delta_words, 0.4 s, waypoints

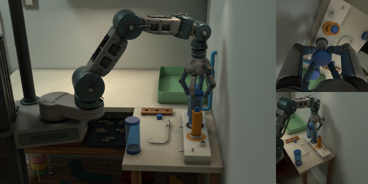R 225 625 1412, -1 100 0, -90 -1 44, 52, tips 0 -35 157, 35 0 157, 0 36 157, -35 0 157. Base. Camera 812, -1 40 92, 100 3 0

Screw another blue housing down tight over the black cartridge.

R down 2 tipaway 0 close 15t500510497i483500494m500483493r516500495 B500500500
